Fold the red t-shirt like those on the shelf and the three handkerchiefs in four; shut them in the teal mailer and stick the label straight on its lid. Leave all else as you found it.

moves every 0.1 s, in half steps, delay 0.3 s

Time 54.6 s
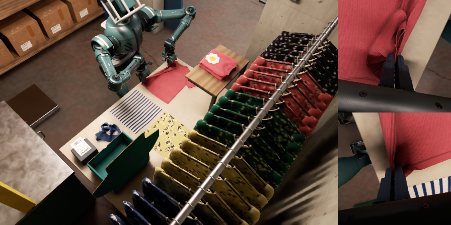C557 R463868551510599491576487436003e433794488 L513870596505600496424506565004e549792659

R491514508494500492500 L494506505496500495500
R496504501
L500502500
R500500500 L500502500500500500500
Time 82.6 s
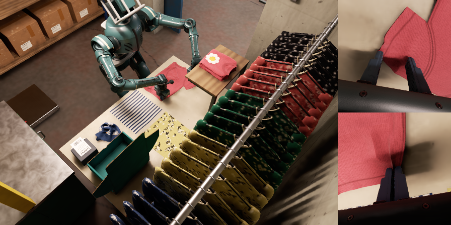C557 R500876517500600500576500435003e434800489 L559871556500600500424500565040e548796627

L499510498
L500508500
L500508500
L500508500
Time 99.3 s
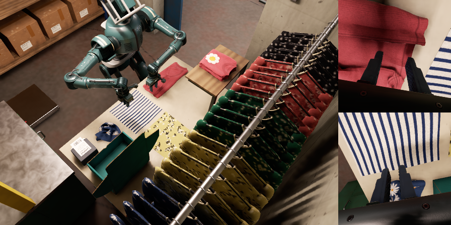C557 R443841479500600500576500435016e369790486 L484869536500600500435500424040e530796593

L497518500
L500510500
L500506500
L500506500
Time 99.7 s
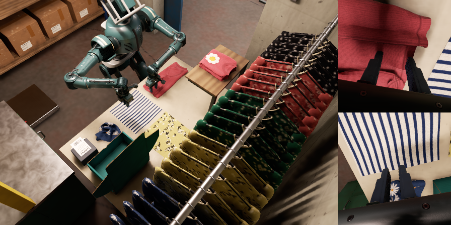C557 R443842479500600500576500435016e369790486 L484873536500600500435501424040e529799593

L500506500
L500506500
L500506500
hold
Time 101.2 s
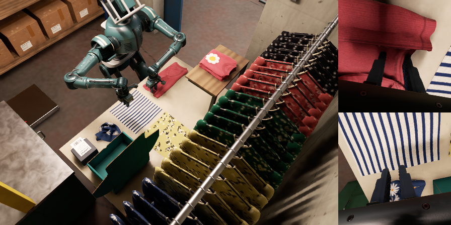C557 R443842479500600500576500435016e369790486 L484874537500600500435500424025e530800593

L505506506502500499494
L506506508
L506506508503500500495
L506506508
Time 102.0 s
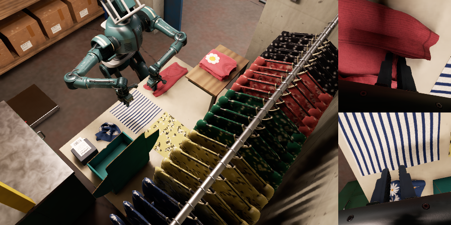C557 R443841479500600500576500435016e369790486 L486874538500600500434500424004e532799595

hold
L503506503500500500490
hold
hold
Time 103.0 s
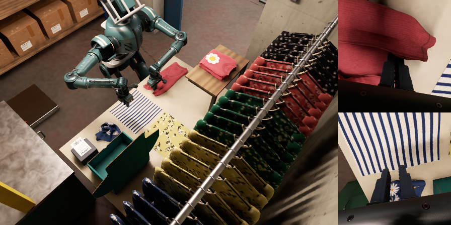C557 R443842479500600500576500435016e369790486 L487874539500600500435500424004e533799597

L517456520
L518458521
L521462524
L522466526
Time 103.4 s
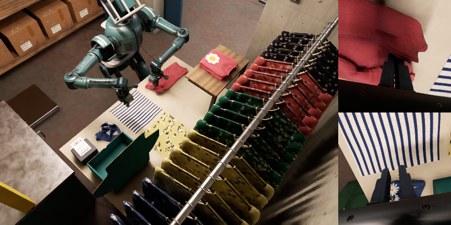C557 R443842479500600500576500435016e369790486 L490865543500600501435501424004e536793601

L523468528
L525468529498500501500e518474540
L526472531494500505500e524482553
L526478531491500508500
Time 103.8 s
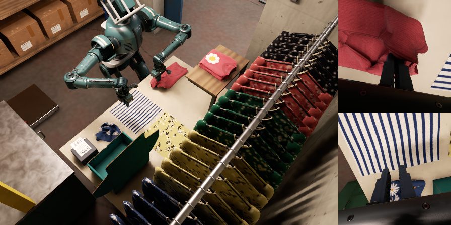C557 R443842479500600500576500435016e369790486 L494857548500600501435501424004e540789608

L527482532489500509500
L527484532489500509500
L527486532489500509500
L528488534489500509500
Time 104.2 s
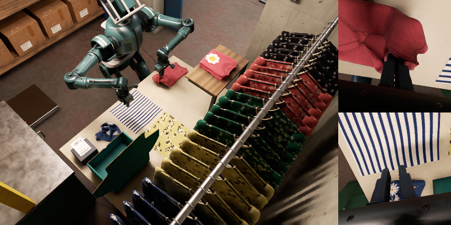C557 R443841479500600500576500435016e369790486 L500851555496600495435494424004e546787621

L528492534491500511500
L528494534491500511500
L530498535489500509500
L530502535489500509500
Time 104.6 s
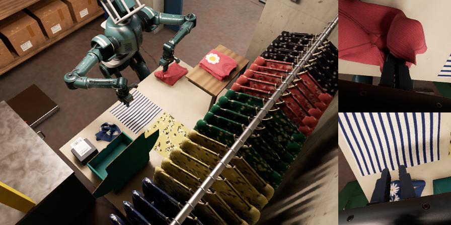C557 R443842479500600500576500435016e369790486 L507848562489599487436483425004e549789638

L528506534489500509500
L528510534489500509500
L528512534488500510500
L526512531489500509500
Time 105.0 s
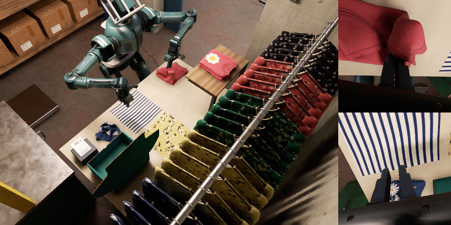C557 R443842479500600500576500435016e369790486 L513848570482596479438472427004e549793654

L515508518494500505500
L505502506
hold
hold
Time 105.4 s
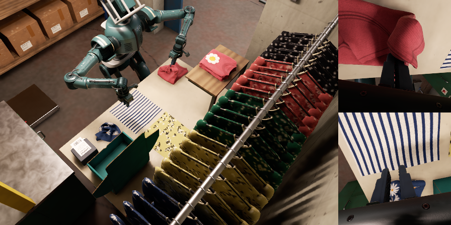C557 R443841479500600500576500435016e369790486 L519850577476593472440463429004e547796667

hold
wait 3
L511510509491500508500
L521520522483500514500
L523524528482500515500
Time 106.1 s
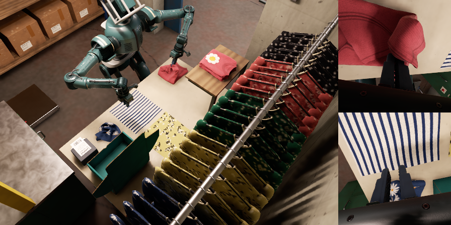C557 R443842479500600500576500435016e369790486 L519850577476593471440462429004e547796667

L522524526482500515500
L521528522483500514500
L518532521485500513500
L517536520485500513500
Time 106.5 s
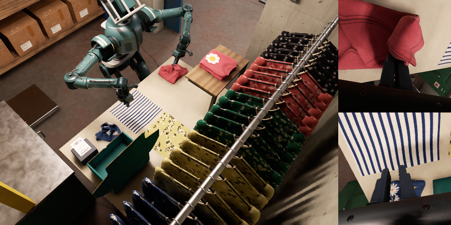C557 R443841479500600500576500435016e369790486 L523854582467586461444449434004e542800679

L515536518486500512500
L514538517488500510500
L514536517489500509512
L509524511
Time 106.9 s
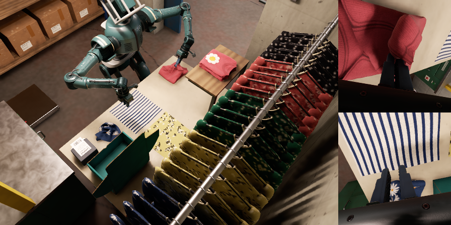C557 R443842479500600500576500435016e369790486 L527861586459577451450436441004e538802686

L504510505
L501502502
L501498502
L505488506
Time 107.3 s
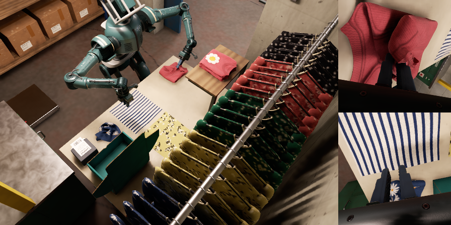C557 R443841479500600500576500435016e369790486 L530868589455572447454430445016e537804687

L510478512
L515470518506500495500
L517464520509502489540
L508468509507512484540
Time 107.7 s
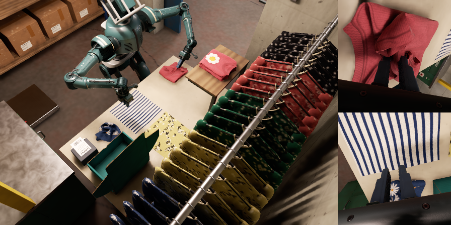C557 R443842479500600500576500435016e369790486 L531866590455572447454431445016e536803689

L497478497503522479539e509488489
L491482489502528477500
L491484489503528476500
L491484489501528476500
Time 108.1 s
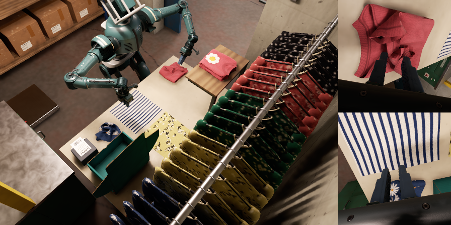C557 R443842479500600500576500435016e369790486 L533859593460578453444438445034e536800689

L492482491501528476500
L492482491501528476500
L491484489501528476530
L488490486502530480500
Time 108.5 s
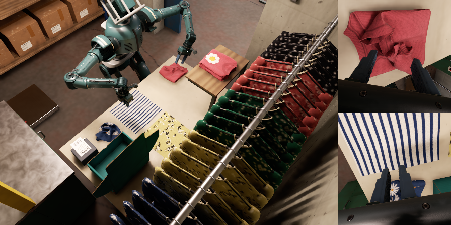C557 R443842479500600500576500435016e369790486 L531856591465586462423451459060e539799685

L486496483503532485500
L483502480501532486500
L482504481501534486500
L482502481502534487500
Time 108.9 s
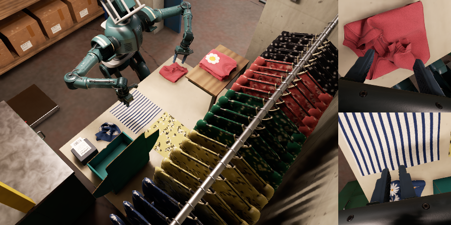C557 R443842479500600500576500435016e369790486 L529853588473591470409465478077e542798679

L483502480502534487500e516494457
L482504481501534486500e515490462
L483504483501534486500
L485502482502532487500
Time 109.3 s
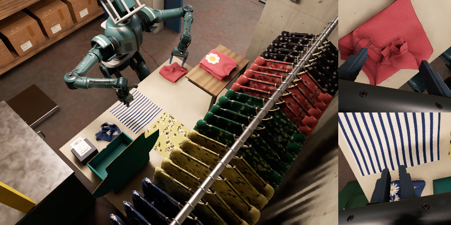C557 R443842479500600500576500435016e369790486 L525853584475594478403475502090e546798670

L483502480502532487500
L483502480501534486500
L483502480501534486500
L483502480501534486500
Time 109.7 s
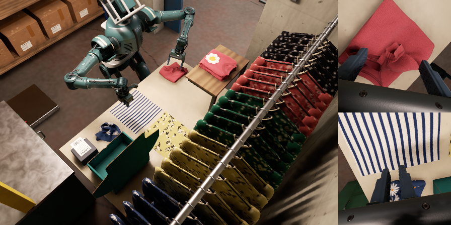C557 R443841479500600500576500435016e369790486 L521854580481597485405485526090e548797660

L483504480502534487500
L485502479502534487500
L486502480502530487500
L491502489501518492500
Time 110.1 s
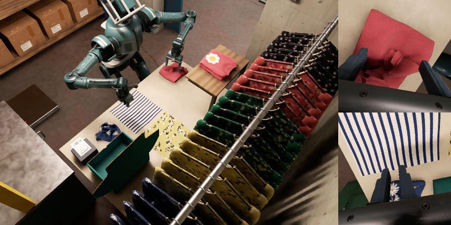C557 R443842479500600500576500435016e369790486 L517855575488599490414494550090e550796650

hold
hold
L500500500500500500500
L500502500502498499460
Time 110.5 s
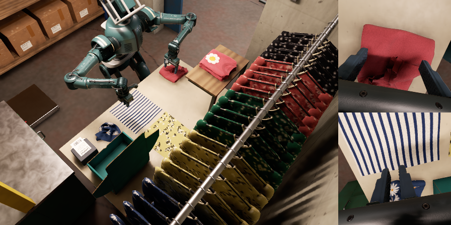C557 R443842479500600500576500435016e369790486 L515855572494600493424500565090e550796644

L497510500506486495460
L494518500512474493460
L494522500515470490460
L493524501515470490460
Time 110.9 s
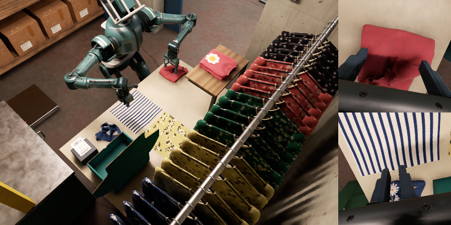C557 R443842479500600500576500435016e369790486 L515855572495600494423500563083e550796643

L493524501515470490460e494498455
L493522501514472491467
L497524503512482493500
L500526506510490494500
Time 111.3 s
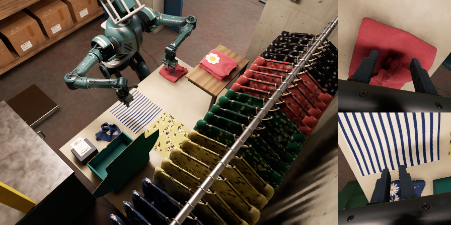C557 R443842479500600500576500435016e369790486 L513860572502600505410500544047e549796633

L502520509509496495500
L506516516507498496500
L506510526
L508504535
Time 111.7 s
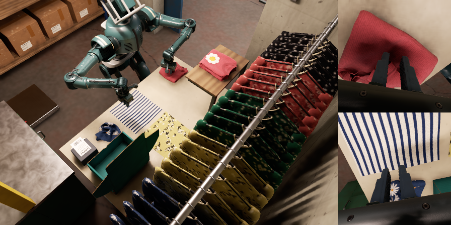C557 R443842479500600500576500435016e369790486 L513866573507599514406502533019e548798628

L510500536
L510500536
L511500535
L510500536
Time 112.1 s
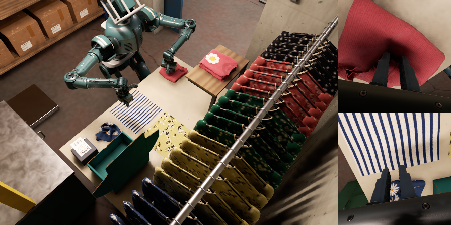C557 R443842479500600500576500435016e369790486 L514868579508598517405502532019e549798634

L510500536
L510500536
L511502535498500501500
L511502535496500501500
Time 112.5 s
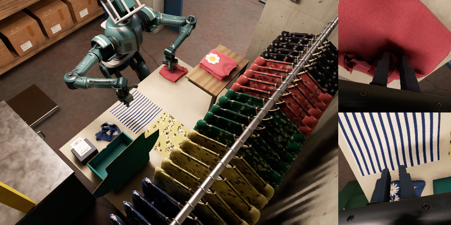C557 R443842479500600500576500435016e369790486 L517868587508598517405502533019e550798643

L511502535494500502500
L513504534493500504500
L511504532493498504500
L510502533493500504500
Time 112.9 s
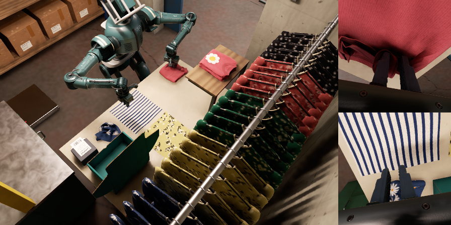C557 R443842479500600500576500435016e369790486 L519868595507599514405502532019e549798654

L510502533493500504500
L513504534494500502500
L513504534493500504500
L513502534493500504500
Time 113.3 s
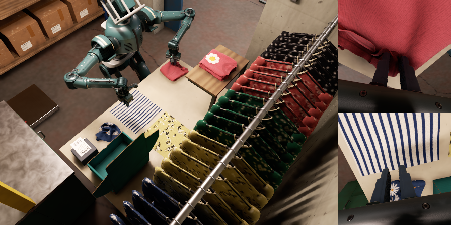C557 R443842479500600500576500435016e369790486 L522868602504600508405501532019e546798668

L510502533493500504500
L513500534493498504500
L520488533489494509500
L527476532484490516500
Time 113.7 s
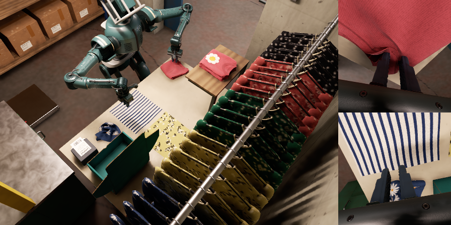C557 R443842479500600500576500435016e369790486 L524869610502600503405501532019e541798681

L534468531480486520500
L537464532478484521500
L536464527481482521500
L535468523484480521500
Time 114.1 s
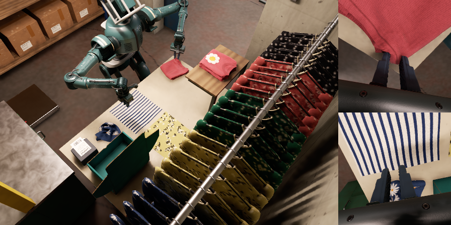C557 R443842479500600500576500435016e369790486 L529866617493599493404495527019e530797697

L535472517487478522500
L534474513487476522500
L533472511490474522500
L530474511491476521500
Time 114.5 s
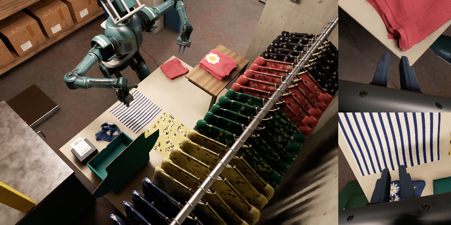C557 R443842479500600500576500435016e369790486 L538858623479595477403482514019e521796706

L519486507493486514500
L507496502
hold
hold
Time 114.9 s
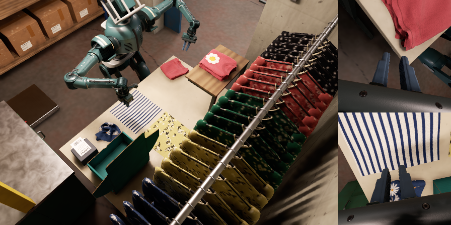C557 R443842479500600500576500435016e369790486 L544852625470589465405468499019e519796707

R522508536500500500540 L507508505498492510540
R547518571500500500540 L512512508494486521540
R557520586500500500540 L516514510492484525540
R555520584500500500540 L515514508492484525539
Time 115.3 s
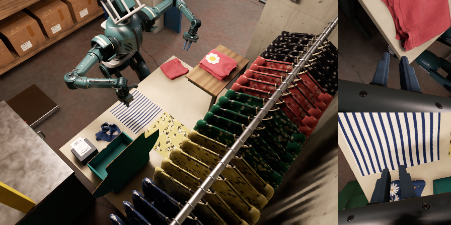C557 R443842479500600500576500435016e370790485 L545852625469588464406466498019e519796707

R552520584502500499540e568488484 L514514507492484525500
R554520583502500499535e576484488 L515514508492484525500
R555520584 L516512510492484525500
R555520584 L516512510494484524500
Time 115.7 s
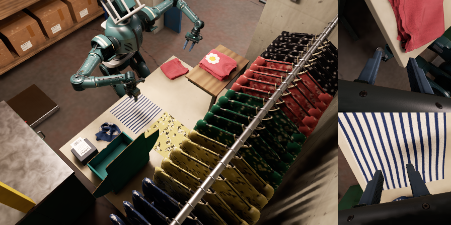C557 R455846498500600500576500435049e385788481 L548855627458579454415449489054e521796706

R552520584 L515512508494486524500
R552522584 L515512508492486525500
R553522581500500497500 L514516507492486528500
R550526578503500497500e588506520 L512518505493488529500
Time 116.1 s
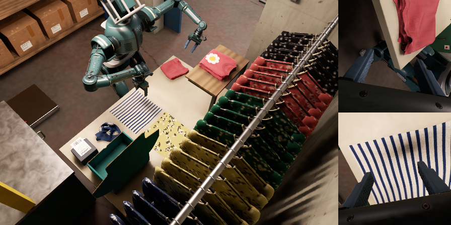C557 R467851516499600500576500435080e405787481 L552858629451567445428433483071e523797704

R546530576505500496500 L508522504492488531500
R542530572505500496500 L504522502490490532500
R531524555505500496500 L503518503494494526500
R521516537 L503512500496496519500
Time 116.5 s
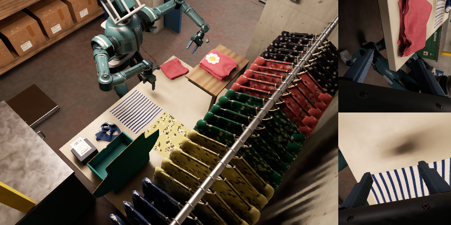C557 R479856534501600501576500435080e426789485 L554862631444552436446418481071e528799699

R516512528503498497500 L502508499496498514500e508518485
R517512530 L503510500498498513500e499528493
R519514531502500499500 L503512503499496514500e500536494
R524518540503500497500 L504514502496496519500e497544490
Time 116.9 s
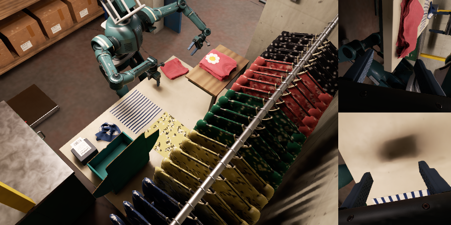C557 R485861545503600503576500435080e435792489 L555865631438538431462409483071e532802694

R530524551503500497500 L506516500492494525500e499556483
R534528555503500497500 L505520503494494526500e500560479
R535528557503500497500 L505518503494494524500e495552481
R531528549503500497500 L503514500496496517500e494540484
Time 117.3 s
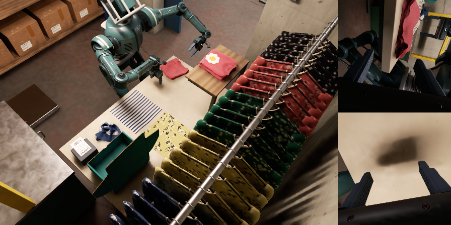C557 R490864553504600505576500435080e443795494 L556868631436527428475404485071e532812691

R528526539 L500510500498498507500
R524522532 L500506500
R522514526 L500504500
R521508524 L500504500e497510500
